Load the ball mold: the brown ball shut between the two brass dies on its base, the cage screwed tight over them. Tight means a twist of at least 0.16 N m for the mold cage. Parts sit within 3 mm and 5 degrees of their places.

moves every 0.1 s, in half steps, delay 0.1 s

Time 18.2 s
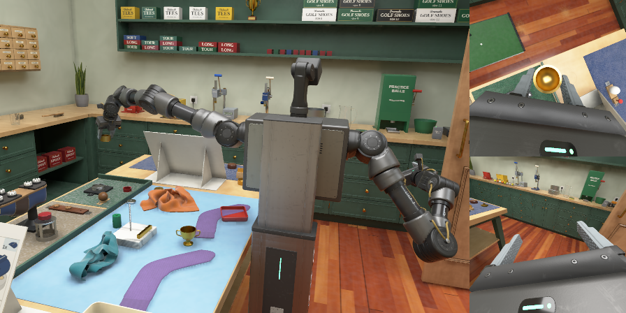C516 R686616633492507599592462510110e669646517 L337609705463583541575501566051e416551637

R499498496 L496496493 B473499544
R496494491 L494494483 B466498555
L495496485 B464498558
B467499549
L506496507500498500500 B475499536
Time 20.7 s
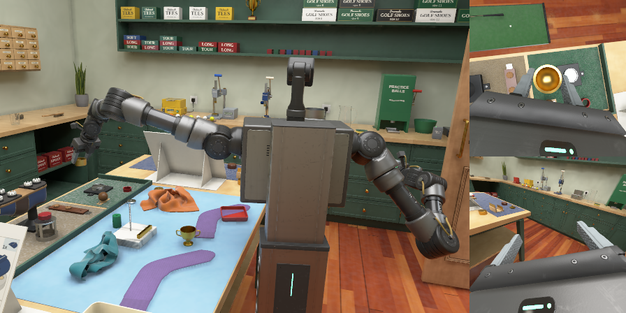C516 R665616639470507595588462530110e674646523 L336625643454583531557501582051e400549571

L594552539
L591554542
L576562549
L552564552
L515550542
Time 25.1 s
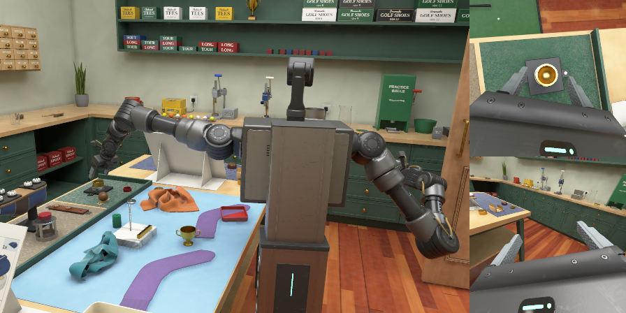C516 R665616639470507595588462530110e674646523 L341646667455584531556500583078e402561598

L530468451498496498500
L532476448e488490435
L533484446498496498500e499468445
L533488444e505454454
L537496435498494498500e506454454
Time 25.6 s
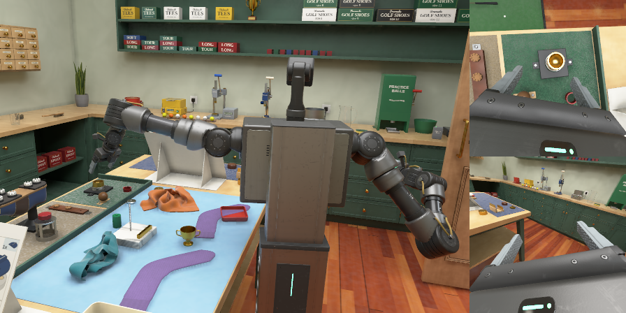C516 R665616639470507595588462530110e674646523 L349636655454584529554500584095e398557580

L542510419497494497500e509452447
L540534418497492497500
L527566437497492497500
L513586465
L501582487500496498500
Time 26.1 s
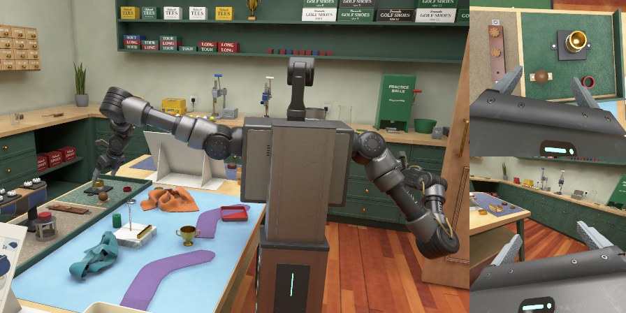C516 R665616638470507595588462530110e674646523 L358642637454585525549501587095e399549569

L496558499
L498526500
L500504500
hold
hold
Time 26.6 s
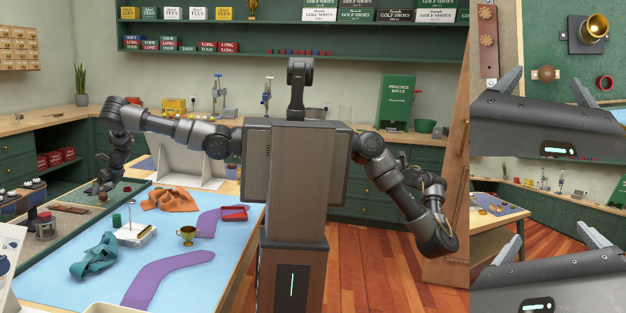C516 R665616639470507595588462530110e674646523 L358655635455586524547500588095e398556571

hold
hold
hold
hold
hold
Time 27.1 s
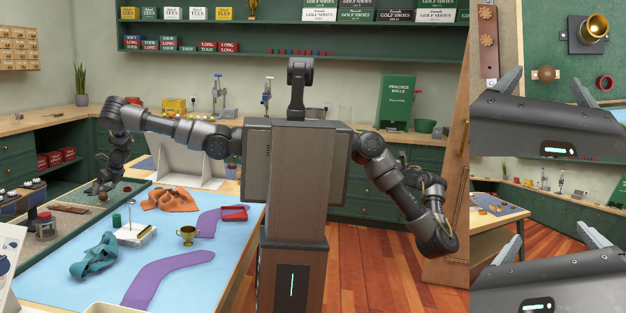C516 R665616639470507595588462530110e674646523 L358655635455586524547500588095e398556571

L497514503500500498471
L491528504
L489534504
L489532504
L495520503
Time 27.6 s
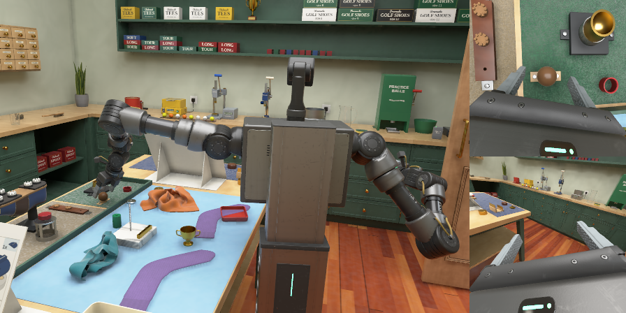C516 R665616639470507595588462530110e674646523 L356660636455586523547500588070e397562572

hold
hold
L500498500500500500460
hold
hold
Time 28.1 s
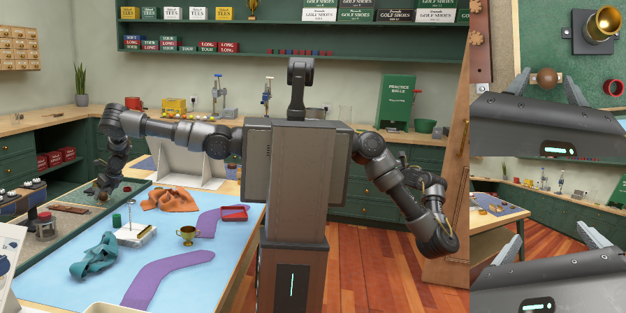C516 R665616639470507595588462530110e674646523 L356662636455586523547500588058e396563572

hold
hold
hold
hold
hold
L500476500
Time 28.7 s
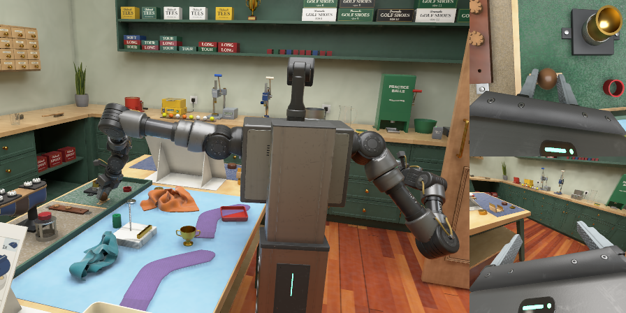C516 R665616639470507595588462530110e674646523 L356662636455586523547500588037e396563572

L500450500
L500418502500502502500
L499400504
L494390511500502500500
L490386521500502500500
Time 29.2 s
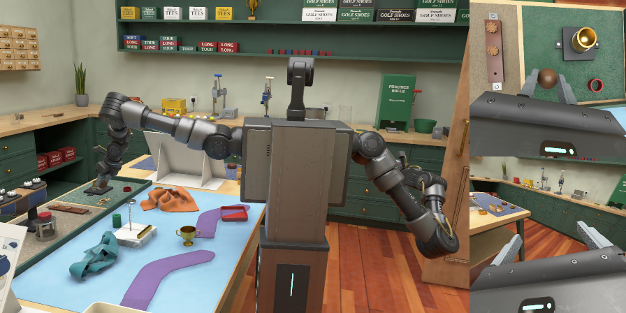C516 R665616639470507595588462530110e674646523 L355641638455586524548500588037e399550569

L485388528500502500500
L481392537500504500500
L475398546500504502500
L469410558500506502500
L462452571503506503500
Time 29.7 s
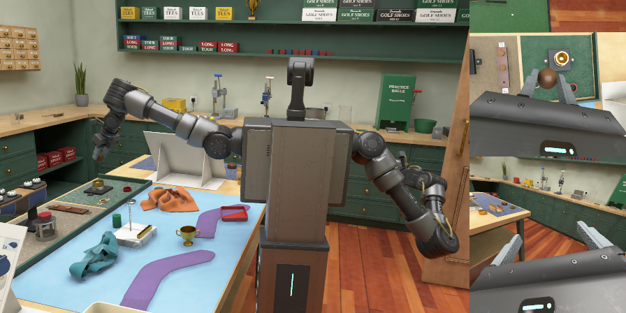C516 R665616639470507595588462530110e674646523 L351616646455586526551500586037e403541572

L458498583503508503500
L461552574503506503500
L466586562502506502500
L473604547502504502500
L479608535503504503500
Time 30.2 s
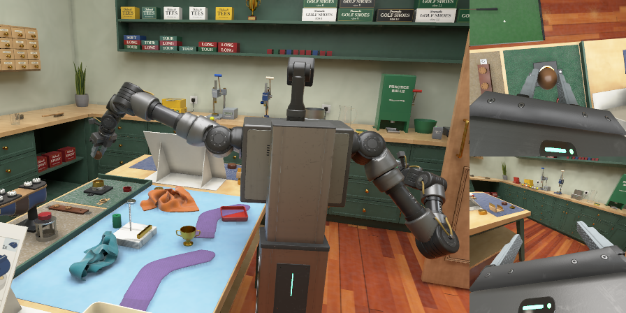C516 R665616639470507595588462530110e674646523 L341627666456585529556500583037e404549595

L485608526
L491604516502502502500
L495584507
L498560500
L500540498
